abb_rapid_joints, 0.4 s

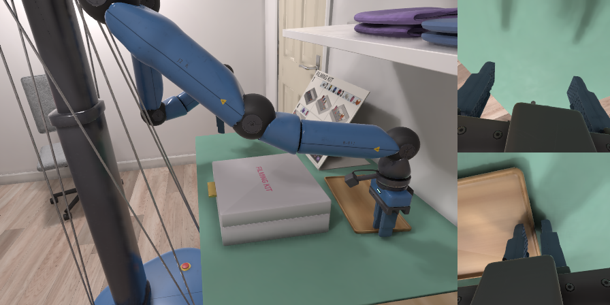R joints 12 40 43 -1 -84 -5, 639 -336 17, -1 -1 -100, -12 -99 1, 20. L joints 23 -10 124 0 -114 -63, 339 326 76, 0 0 -100, -64 -77 0, 94. Torso joints 683. Base. Camera 224 -867 517, 8 90 -43, 99 -12 -6
T_ROB_R: MoveAbsJ [12.0,40.0,43.5,-0.5,-83.8,-5.0], vmax, fine, tool0;
T_ROB_R: g_MoveTo 20.1;
T_ROB_L: MoveAbsJ [23.3,-9.6,123.7,0.2,-114.1,-63.1], vmax, fine, tool0;
T_ROB_L: g_MoveTo 94.0;
Set_torso [683.1];
Set_base [0.0,0.0,0.0];

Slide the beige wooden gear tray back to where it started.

T_ROB_R: MoveAbsJ [12.2,38.6,49.0,-0.5,-88.0,-5.3], vmax, fine, tool0;
T_ROB_L: g_MoveTo 93.8;
